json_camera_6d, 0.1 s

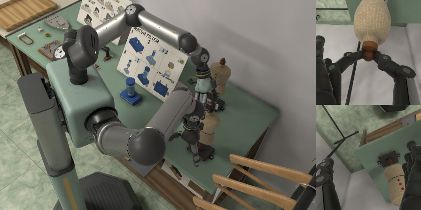R 113 174 1298, -5 66 75, -47 -67 57, 126, tips 0 -75 145, 23 74 147, 0 74 147, -23 74 147. L 229 10 1415, 25 88 40, 73 -44 52, 12, tips 0 16 143, 23 -81 144, 0 -14 144, -23 -79 145. Base. Camera 1381, 4 -67 -74
{"right": {"position": [0.113, 0.174, 1.298], "rotation": [-0.881, 0.325, -0.343, -0.470, -0.674, 0.569], "gripper": 0.126, "thumb": [0.000, -0.075, 0.145], "index": [0.023, 0.074, 0.147], "middle": [0.000, 0.074, 0.147], "ring": [-0.023, 0.074, 0.147]}, "left": {"position": [0.229, 0.010, 1.415], "rotation": [-0.630, -0.163, 0.759, 0.735, -0.440, 0.516], "gripper": 0.012, "thumb": [0.000, 0.016, 0.143], "index": [0.023, -0.081, 0.144], "middle": [0.000, -0.014, 0.144], "ring": [-0.023, -0.079, 0.145]}, "base": [0.000, 0.000, 0.000]}

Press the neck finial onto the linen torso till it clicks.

{"right": {"position": [0.114, 0.174, 1.298], "rotation": [-0.881, 0.325, -0.343, -0.471, -0.674, 0.570], "gripper": 0.126, "thumb": [0.000, -0.075, 0.145], "index": [0.023, 0.074, 0.147], "middle": [0.000, 0.074, 0.147], "ring": [-0.023, 0.074, 0.147]}, "left": {"position": [0.231, 0.007, 1.412], "rotation": [-0.629, -0.172, 0.758, 0.735, -0.449, 0.508], "gripper": 0.000, "thumb": [0.000, -0.008, 0.132], "index": [0.023, -0.080, 0.144], "middle": [0.000, 0.022, 0.123], "ring": [-0.023, -0.079, 0.145]}, "base": [0.000, 0.000, 0.000]}
